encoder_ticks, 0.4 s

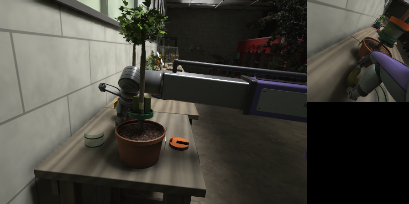R joints -8 93 207 -36 -77 88, 817 1 890, 20 6 -98, 28 -96 0, 72, tips 15 4 122, 24 91 123, 6 91 123, -9 31 79, -18 32 70. Torso joints 553. Base. Camera 507 596 1180, 27 -92 -29, -95 -30 5
1962,3101,207,1644,1171,3054,72,15,4,122,24,91,123,6,91,123,-9,31,79,-18,32,70,553,0,0,2048

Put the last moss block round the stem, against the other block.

1962,3101,205,1644,1170,3055,64,15,9,122,24,86,124,6,87,123,-9,31,78,-18,32,71,553,0,0,2048
